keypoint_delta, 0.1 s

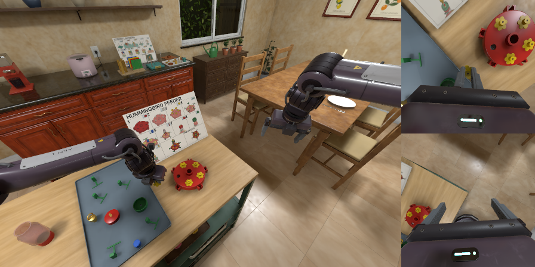R 305 396 431, 9 96 28, 95 0 -32, 110. L -189 585 356, 3 97 24, 99 0 -12, 14. Base. Camera 679, 0 66 75, 100 0 0

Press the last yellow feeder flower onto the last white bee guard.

R500500500 L545499534496500501505501500
